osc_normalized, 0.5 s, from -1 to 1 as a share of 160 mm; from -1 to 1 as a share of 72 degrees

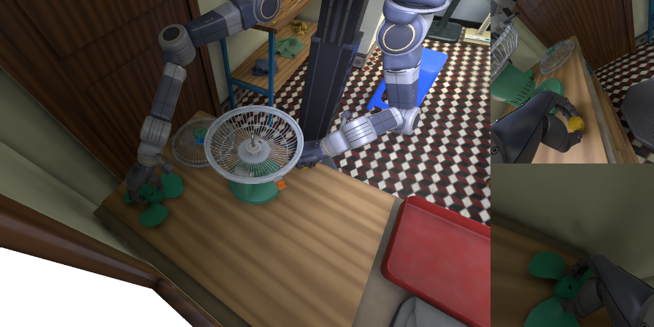R 708 -248 48, 0 0 -100, 94 -33 0, 40, tips 15 19 124, 24 75 125, 6 75 125, -10 41 57, -21 41 52. L 334 114 29, 0 0 -100, -27 96 0, 23, tips 15 -27 124, 24 -65 125, 6 -65 125, -9 -40 59, -21 -40 53. Base. Camera 788 240 686, -44 -38 -82, -56 82 -8

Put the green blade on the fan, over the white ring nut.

[-0.013, 0.012, 0.301, 0.000, 0.000, 0.000, 0.48, 0.000, 0.000, 0.000, 0.000, 0.000, 0.000, 0.000, 0.000, 0.000, -0.006, 0.005, -0.004, -0.002, 0.006, -0.006, 0.005, 0.011, 0.090, 0.000, 0.001, 0.021, 0.82, 0.000, 0.000, 0.000, 0.000, 0.000, 0.000, 0.000, 0.000, 0.000, -0.005, -0.010, -0.008, -0.007, -0.005, -0.017, 0.000, 0.000, 0.000]
